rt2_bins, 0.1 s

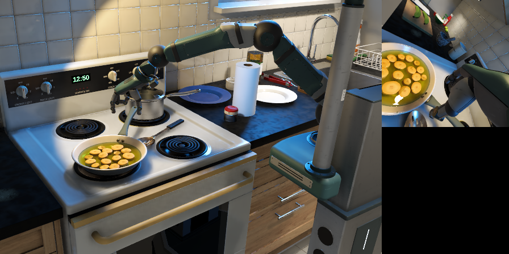R 515 541 165, 10 -4 -99, 54 84 2, 50, tips 15 2 124, 15 91 126, 7 43 74. Base. Camera -723 1067 725, 76 -49 -42, -53 -85 4

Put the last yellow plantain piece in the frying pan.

0 128 115 132 132 132 120 122 128 128 128 128 128 128 128 128 128 128 128 128
